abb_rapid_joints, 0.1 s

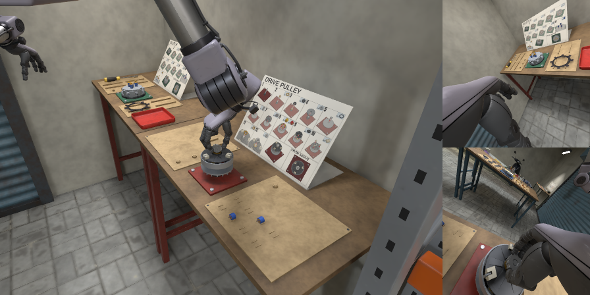R joints -7 29 91 63 -99 -112, 283 -360 118, 0 1 -100, -39 92 1, 27, tips 15 25 124, 22 67 125, 5 68 125, -11 40 62, -27 37 56. L joints 21 21 80 23 -65 -4, 593 425 260, 0 0 -100, -100 0 0, 96, tips 15 12 123, 26 -105 124, 5 -106 125, -16 -106 122, -40 -102 103. Torso joints 742. Base. Camera -541 -424 594, 86 5 -50, 6 -100 0
T_ROB_R: MoveAbsJ [-6.5,28.7,90.9,63.1,-98.6,-111.7], vmax, fine, tool0;
T_ROB_R: g_MoveTo 27.3;
T_ROB_R: Set_thumb [15.4,25.1,124.0];
T_ROB_R: Set_index [22.3,67.3,124.9];
T_ROB_R: Set_middle [5.0,67.5,124.7];
T_ROB_R: Set_ring [-11.4,40.3,61.8];
T_ROB_R: Set_little [-27.0,37.3,56.0];
T_ROB_L: MoveAbsJ [21.3,21.2,80.1,22.6,-65.2,-3.9], vmax, fine, tool0;
T_ROB_L: g_MoveTo 96.0;
T_ROB_L: Set_thumb [15.0,12.0,123.1];
T_ROB_L: Set_index [25.9,-105.4,124.4];
T_ROB_L: Set_middle [5.0,-106.2,125.3];
T_ROB_L: Set_ring [-16.1,-106.3,121.7];
T_ROB_L: Set_little [-39.7,-102.0,103.2];
Set_torso [742.4];
Set_base [0.0,0.0,0.0];

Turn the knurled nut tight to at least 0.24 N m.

T_ROB_R: MoveAbsJ [-15.8,35.1,96.9,72.1,-76.7,-89.5], vmax, fine, tool0;
T_ROB_R: g_MoveTo 11.9;
T_ROB_R: Set_thumb [16.2,35.7,121.6];
T_ROB_R: Set_index [21.8,61.2,123.3];
T_ROB_R: Set_middle [5.0,61.7,122.7];
T_ROB_R: Set_ring [-11.4,40.3,58.8];
T_ROB_R: Set_little [-27.0,37.3,54.6];
T_ROB_L: MoveAbsJ [21.4,21.2,80.1,22.5,-65.2,-3.9], vmax, fine, tool0;
Set_base [0.1,0.1,0.0];
